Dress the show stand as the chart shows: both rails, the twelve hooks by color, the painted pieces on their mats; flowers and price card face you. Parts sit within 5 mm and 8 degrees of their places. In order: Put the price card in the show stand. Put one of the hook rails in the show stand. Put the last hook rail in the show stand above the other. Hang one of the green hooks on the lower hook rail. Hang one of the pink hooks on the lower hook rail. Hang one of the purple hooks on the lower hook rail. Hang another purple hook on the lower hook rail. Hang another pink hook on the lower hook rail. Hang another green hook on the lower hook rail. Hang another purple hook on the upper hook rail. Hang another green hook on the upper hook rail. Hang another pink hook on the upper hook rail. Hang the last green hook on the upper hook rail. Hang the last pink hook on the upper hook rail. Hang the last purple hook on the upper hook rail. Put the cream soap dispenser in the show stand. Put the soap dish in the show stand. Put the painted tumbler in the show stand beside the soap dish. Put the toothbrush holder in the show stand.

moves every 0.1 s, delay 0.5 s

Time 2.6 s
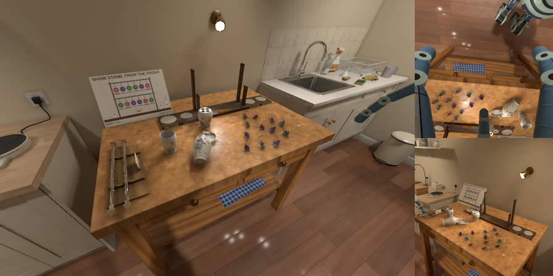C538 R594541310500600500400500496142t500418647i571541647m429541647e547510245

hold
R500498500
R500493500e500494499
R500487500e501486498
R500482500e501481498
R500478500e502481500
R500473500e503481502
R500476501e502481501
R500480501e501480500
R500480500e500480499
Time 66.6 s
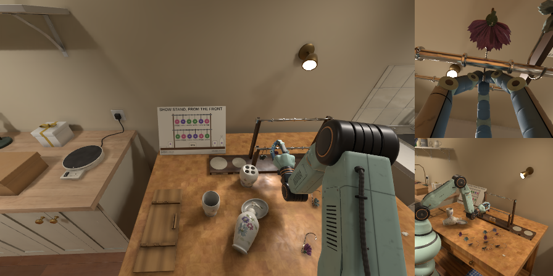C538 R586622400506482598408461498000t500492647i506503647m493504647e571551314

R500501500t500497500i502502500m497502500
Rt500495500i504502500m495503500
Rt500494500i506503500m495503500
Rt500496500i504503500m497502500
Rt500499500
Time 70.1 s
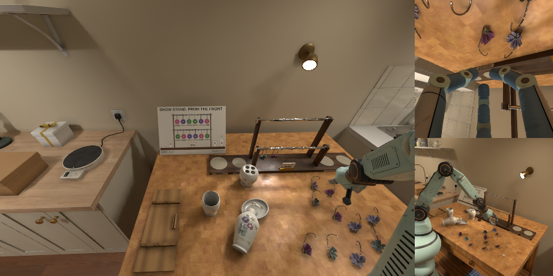C538 R644636354541581542450481585020t500482647i515509647m484509647e577524281

R525511494487513497500
R526513493488514497500
R528518491488514497500
R530523490489513497500
R528525490493510498500
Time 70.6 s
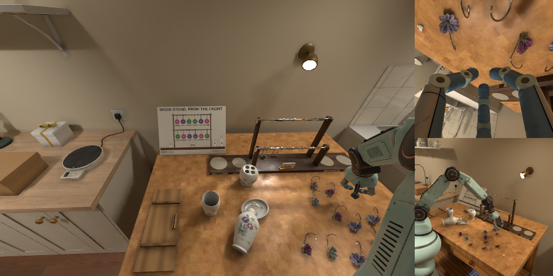C538 R659640350549587509472505596020t500482647i515509647m484509647e583532290

R521523491496506499500
R512515494498503499500
R503505498
hold
hold
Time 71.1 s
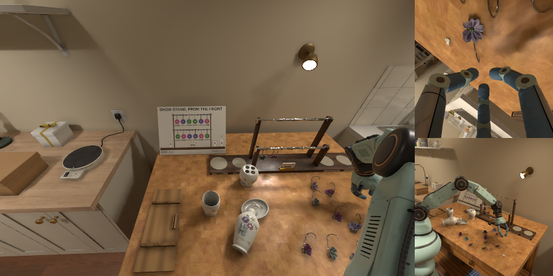C538 R674649344551583478497527596020t500482647i515509647m484509647e594549301

hold
R507506499501501501500
R513512498501502501500
R513514497501502500500
R511513496500502500500t500506500i495497500m504498500
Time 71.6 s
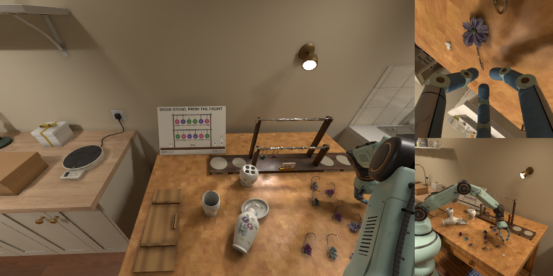C538 R678654342550582474501530595020t500482647i515509647m484509647e598556304

R508510496500501500500
R505509498t500506500i495497500m505497500
R502504499t500506500i494496499m505497500
Rt500506500i494497500m505497500
R500500500t500506500i495497500m505497500
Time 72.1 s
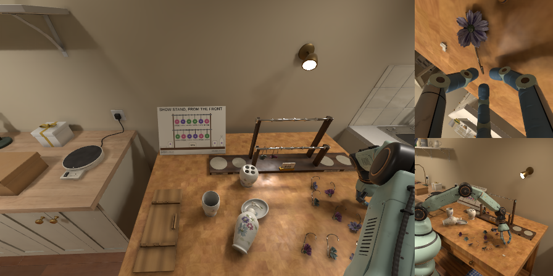C538 R683659341549583473504529596020t500482647i515509647m484509647e601560304

Rt500505500i495497500m505497500
Rt500502498i496498497m503498498
Rt500504497i494496496m505497496
hold
Ri495497497
